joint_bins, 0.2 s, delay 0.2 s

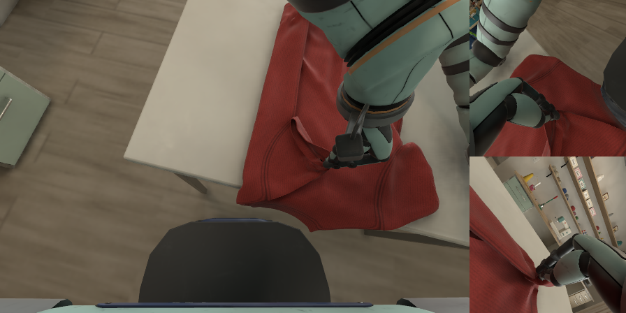R joints 56 50 -17 96 105 -64 -25, 639 -147 44, 35 32 -88, 28 86 43, 0, tips 9 36 104, 18 38 104, 3 43 107. L joints 155 15 -110 101 -34 40 147, 315 -148 59, -11 33 -94, 20 93 31, 0, tips 10 -40 103, 17 -33 102, 3 -43 106. Torso joints 95. Base. Head 0 54. Camera 235 0 374, 27 0 -96, 0 -100 0

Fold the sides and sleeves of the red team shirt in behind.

128 128 128 128 128 128 128 0 128 128 128 128 128 128 128 128 128 128 128 128 128 128 128 128 1 128 128 128 128 128 128 128 128 128 128 128 128 128 128 128
